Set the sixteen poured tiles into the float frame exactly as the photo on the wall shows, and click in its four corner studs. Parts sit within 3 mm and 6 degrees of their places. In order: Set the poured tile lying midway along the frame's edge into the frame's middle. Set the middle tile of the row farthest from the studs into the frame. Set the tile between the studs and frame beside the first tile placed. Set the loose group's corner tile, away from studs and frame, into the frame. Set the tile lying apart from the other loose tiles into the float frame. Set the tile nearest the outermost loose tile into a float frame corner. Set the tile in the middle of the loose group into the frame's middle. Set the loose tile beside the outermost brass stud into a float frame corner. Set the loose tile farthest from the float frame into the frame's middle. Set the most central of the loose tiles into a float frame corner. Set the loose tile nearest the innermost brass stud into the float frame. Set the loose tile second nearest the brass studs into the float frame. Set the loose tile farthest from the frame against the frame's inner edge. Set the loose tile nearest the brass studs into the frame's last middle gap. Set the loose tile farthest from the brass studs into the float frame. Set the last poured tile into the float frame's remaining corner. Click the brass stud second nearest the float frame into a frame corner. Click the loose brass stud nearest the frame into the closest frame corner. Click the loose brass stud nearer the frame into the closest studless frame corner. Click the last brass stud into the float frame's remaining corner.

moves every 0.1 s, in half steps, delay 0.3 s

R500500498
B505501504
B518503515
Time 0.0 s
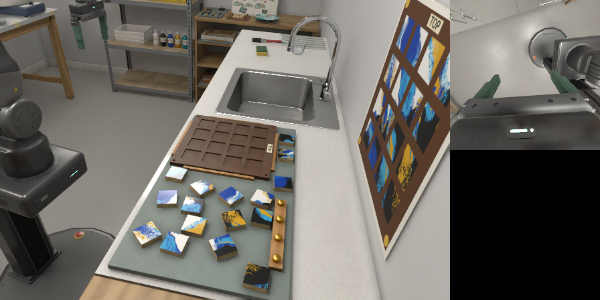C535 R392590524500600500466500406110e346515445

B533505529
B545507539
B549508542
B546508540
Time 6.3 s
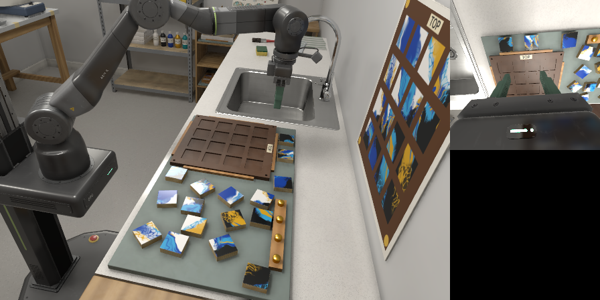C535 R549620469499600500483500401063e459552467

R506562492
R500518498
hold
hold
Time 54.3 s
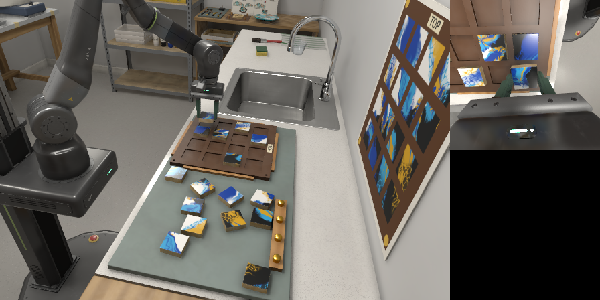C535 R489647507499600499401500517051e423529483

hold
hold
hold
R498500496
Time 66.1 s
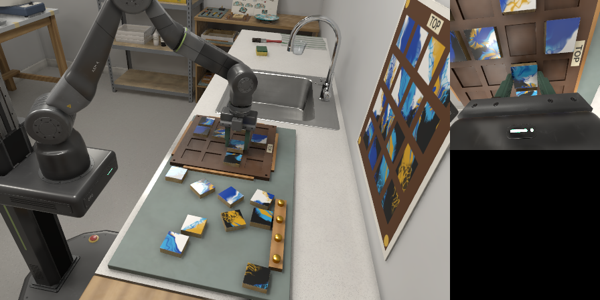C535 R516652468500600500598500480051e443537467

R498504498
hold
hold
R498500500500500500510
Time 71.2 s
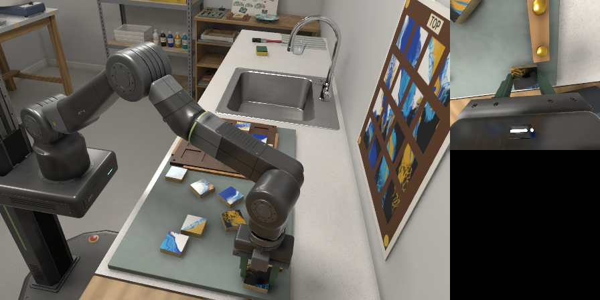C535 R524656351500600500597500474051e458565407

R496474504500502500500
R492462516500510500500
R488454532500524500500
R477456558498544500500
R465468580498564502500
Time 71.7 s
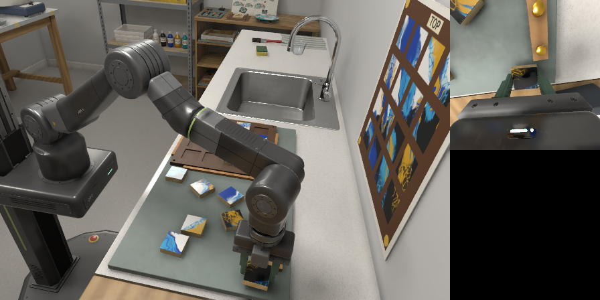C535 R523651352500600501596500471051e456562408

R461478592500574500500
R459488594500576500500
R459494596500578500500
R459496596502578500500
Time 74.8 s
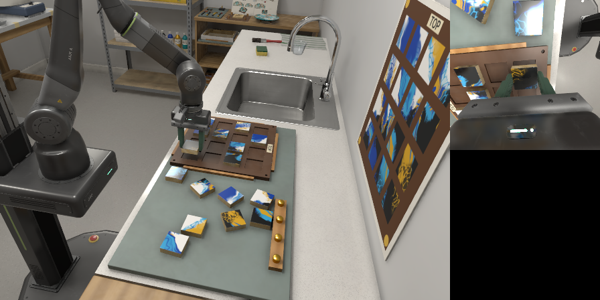C535 R479648458500600500402500519051e416521461

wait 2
R498512498
R496524496
R498522496
R498512498
R498506500
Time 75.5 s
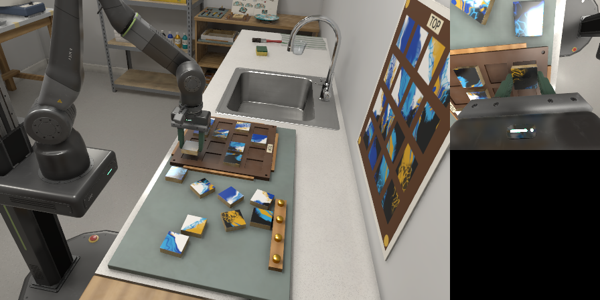C535 R479650458499600500402499519051e419522461

R498504500
R498504500
R498504500
hold
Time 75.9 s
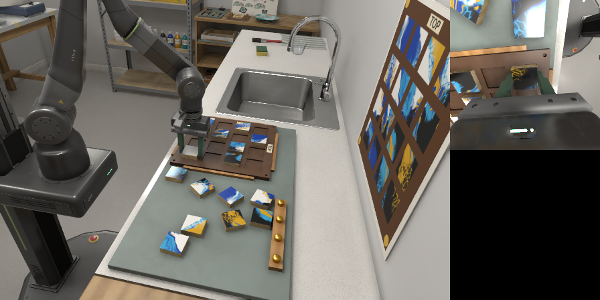C535 R479653457500600500402500519051e420523461

R498500500
hold
hold
R498500500500500500510
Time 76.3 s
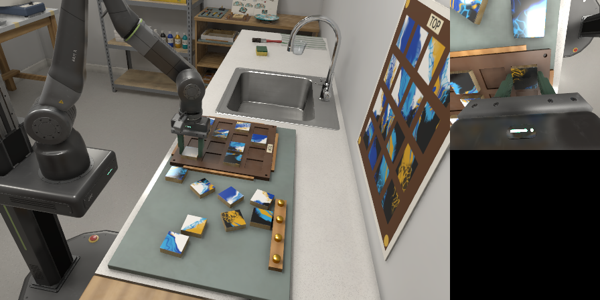C535 R479654457500600500402500519051e421523461

R500500500500500500506
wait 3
R498498498
R498490498
R498478500
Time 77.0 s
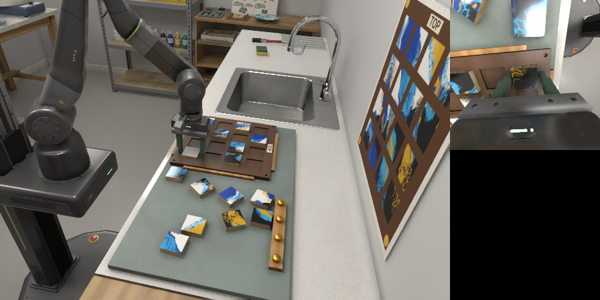C535 R479654458500600500402500519057e421523462

R498468492
R496464474
R497468444500502500506
R497474410500504500500
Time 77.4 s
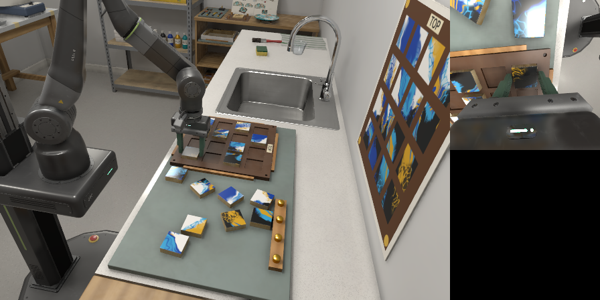C535 R479651457500600500402500519057e418522460

R497482386
R495490378500504500500
R496496376
R496500374498504500500
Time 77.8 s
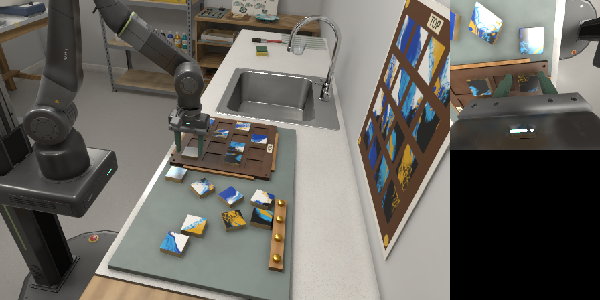C535 R479644439500600501402500521062e414520453

R496500374498504500500
R496500374498504500500
R496502374498504500500
R498506376498504500500
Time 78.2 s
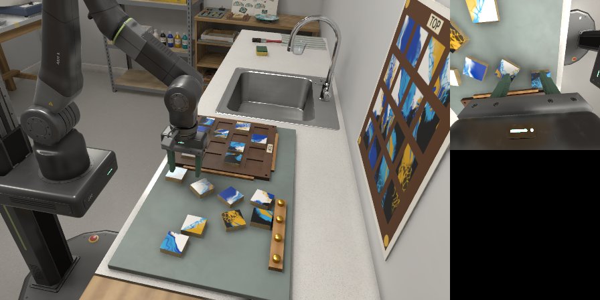C535 R478643415500600501403500524063e418522442

R497510382
R497514394498502500500
R497518420
R497518448498502500500
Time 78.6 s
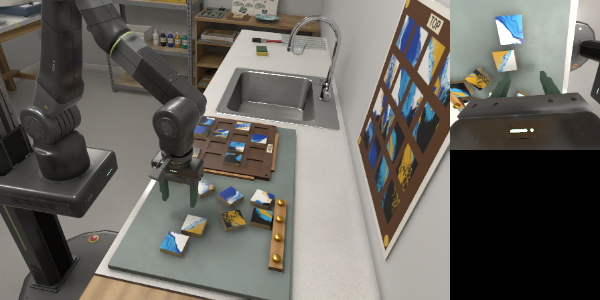C535 R478645384500600501404500527063e423527429

R498512474
R500502492
hold
hold
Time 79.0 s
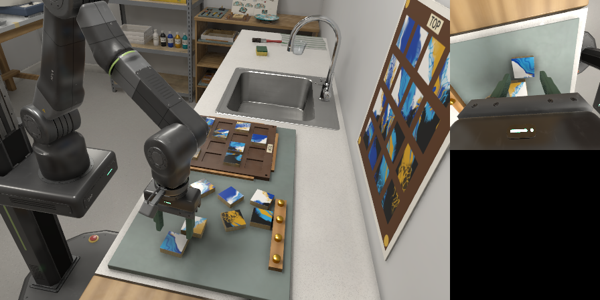C535 R477648371500600500404500528063e427531422

hold
R498500502
hold
R496500504
hold
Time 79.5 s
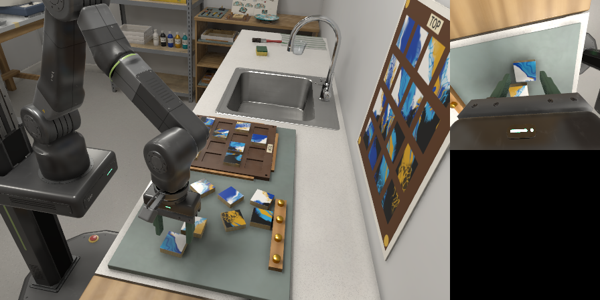C535 R477648370500600500404500528063e427531421

R498498504
hold
hold
R498516500
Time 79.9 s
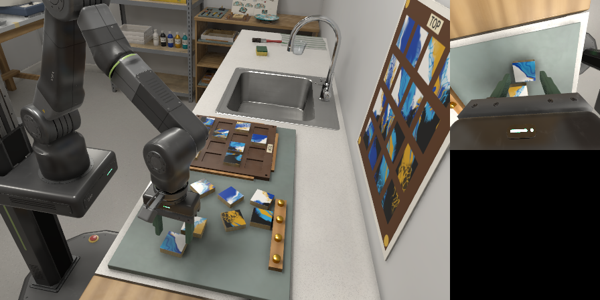C535 R477649371500600500404500528063e427531422

R498532500
R500532500
R498522500500500500477
R498512502
hold
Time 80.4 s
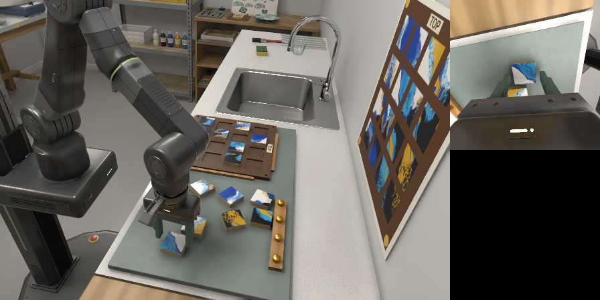C535 R477653370500600500404500528063e430533420

hold
R498498502
hold
R498496502
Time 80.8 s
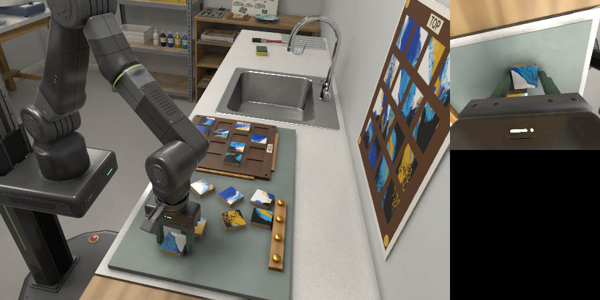C535 R477656370500600500404500528053e431534419

R498486502
R498474504
R504462518500494500500
R514456540500484500500
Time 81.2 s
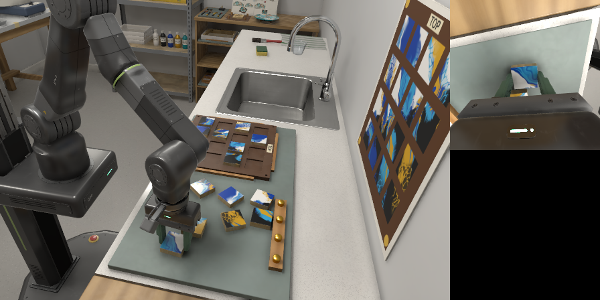C535 R477655370500600500404500528051e430533420

R527458574500470500500
R535468604500456500500
R541480621500450500500
R544488625502450500500
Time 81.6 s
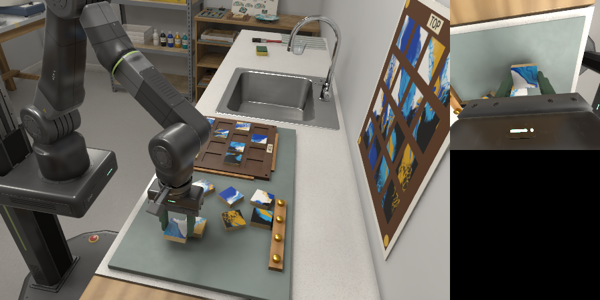C535 R481646379500600500401500516051e427529427

R544496625502448500500
R544498625502448498500
R544498627502448498500
R544498627502448500500
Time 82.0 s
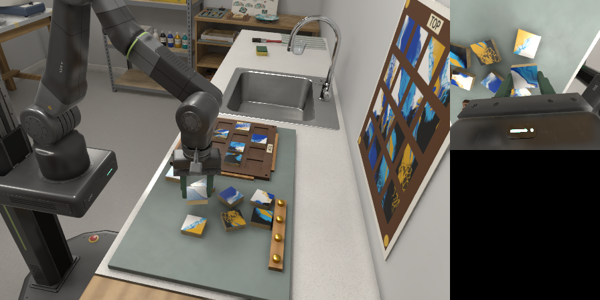C535 R490643406499600499403499477051e427527440

R545500625502448500500
R544500625502448500500
R544500625502448500500
R544500625502448498500
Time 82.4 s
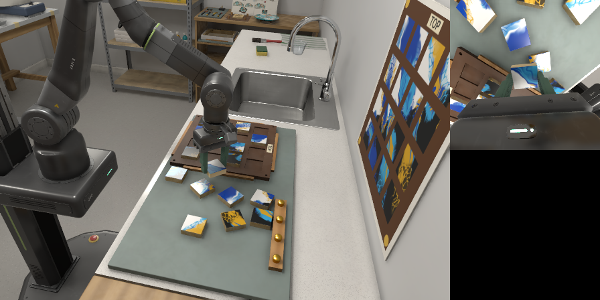C535 R502643438499600500423499436051e430527452

R543502623500448498500
R543504621500450500500
R539510610502454500500
R533516594502460500500
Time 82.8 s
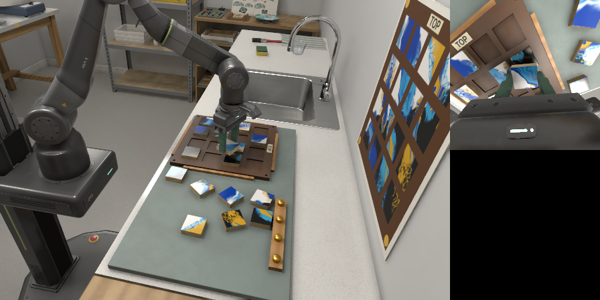C535 R511644462500600499450499414051e435531464

R523516564502472498500
R514514538502484498500
R504506516
R500500502500498500500
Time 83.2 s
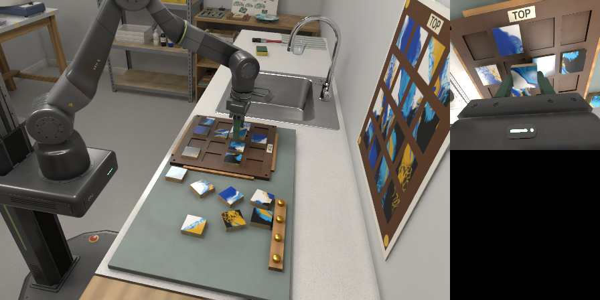C535 R518647483500600499478499403051e441537474

hold
hold
hold
hold
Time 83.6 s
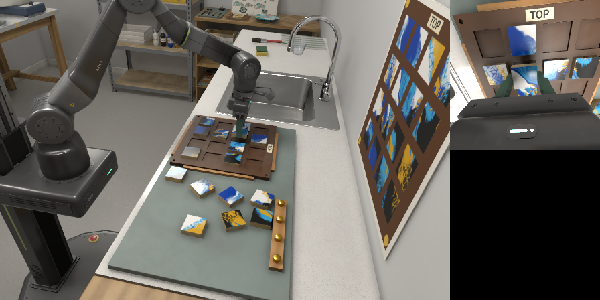C535 R519648485500600500481500402051e442538475

hold
R496496494
hold
hold
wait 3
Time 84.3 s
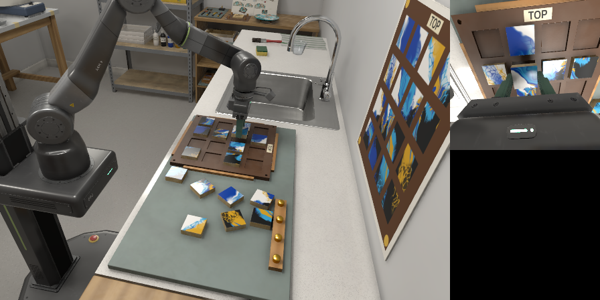C535 R519648484500600500481500402051e442538475

hold
R498512500
R498526502
R498522500
R498510498
R498504498
R498504500
